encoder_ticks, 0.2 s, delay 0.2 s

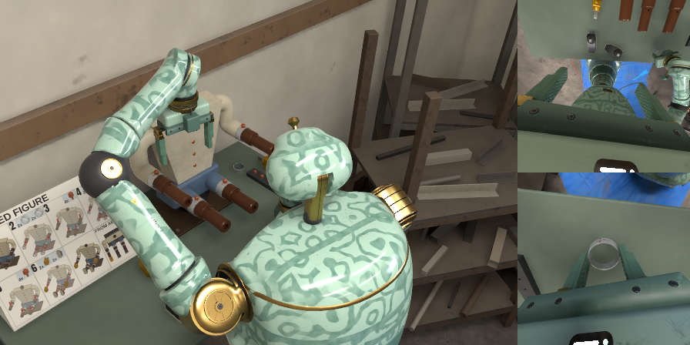R joints 31 41 -40 112 90 -126 60, 408 -252 47, 6 -2 -100, -48 87 -5, 48. L joints 139 20 -96 83 -97 131 -162, 403 83 512, 0 0 -100, 0 -100 0, 110. Torso joints 390. Base. Camera -539 577 1268, 63 -47 -61, -59 -81 2
2400,2516,1597,3319,3076,611,2731,48,3630,2281,953,2992,941,3541,200,110,390,0,0,2048

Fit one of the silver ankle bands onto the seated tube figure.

2377,2503,1565,3400,2882,642,2508,44,3632,2281,953,2991,941,3542,199,110,389,0,0,2048
